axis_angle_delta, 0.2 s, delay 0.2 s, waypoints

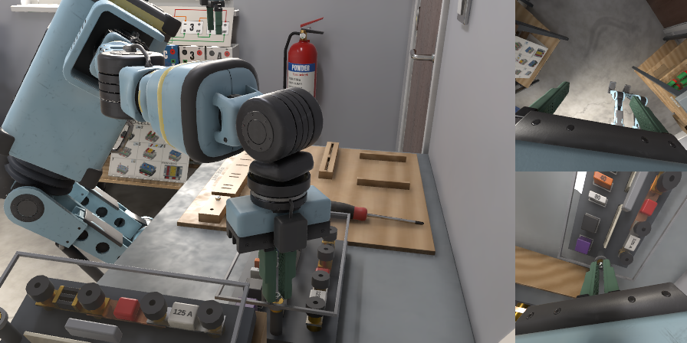R 205 -867 889, 0 -1 -100, 100 5 0, 10. L 418 369 1046, 0 0 -100, 0 -100 0, 110. Base. Camera 31 -1338 1255, 28 88 -39, 95 -30 0

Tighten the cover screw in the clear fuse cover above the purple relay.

right position: -0.1 -0.1 0.0; rotation: -0.01 -0.02 -1.00 50.0; gripper: 0.0
base: 0.0 0.1 0.0
